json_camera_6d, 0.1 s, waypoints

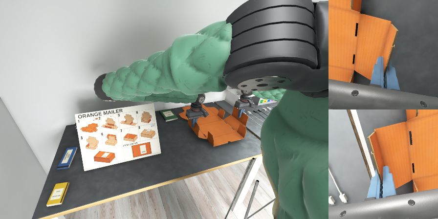R 549 44 1119, 0 85 52, -95 17 -27, 2. L 194 105 1013, -1 86 51, -95 16 -28, 2. Base. Camera 700, 1 -86 -51
{"right": {"position": [0.549, 0.044, 1.119], "rotation": [0.317, 0.492, -0.811, -0.948, 0.167, -0.269], "gripper": 0.002}, "left": {"position": [0.194, 0.105, 1.013], "rotation": [0.320, 0.490, -0.811, -0.948, 0.157, -0.279], "gripper": 0.002}, "base": [0.000, 0.000, 0.000]}

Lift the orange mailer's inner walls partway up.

{"right": {"position": [0.527, 0.027, 1.100], "rotation": [0.321, 0.492, -0.809, -0.947, 0.166, -0.275], "gripper": 0.000}, "left": {"position": [0.215, 0.081, 1.007], "rotation": [0.322, 0.492, -0.809, -0.947, 0.162, -0.278], "gripper": 0.000}, "base": [0.000, 0.000, 0.000]}
